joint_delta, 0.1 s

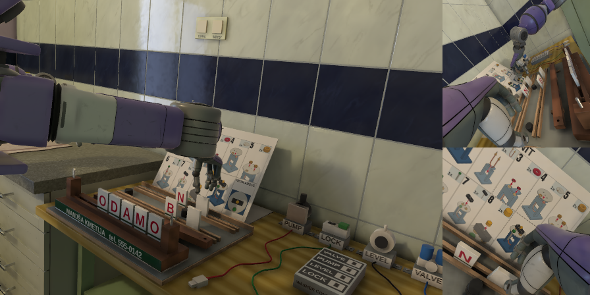R joints 111 25 -93 73 55 -61 59, 675 -85 111, 0 -1 -100, 100 0 0, 36, tips 15 21 124, 24 72 126, 6 72 125, -10 41 65. L joints 102 77 -77 95 131 -51 -59, 514 286 190, 15 -26 -95, -48 82 -30, 36, tips 15 -21 124, 24 -72 126, 7 -73 125, -10 -40 66. Torso joints 415. Base. Camera -95 -699 446, 79 58 -21, 61 -79 11

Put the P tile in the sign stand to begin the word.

R495496499491494507500501t500499500m500500500r500500499 L500500500500501500499501t500500500r500500500 B500500500
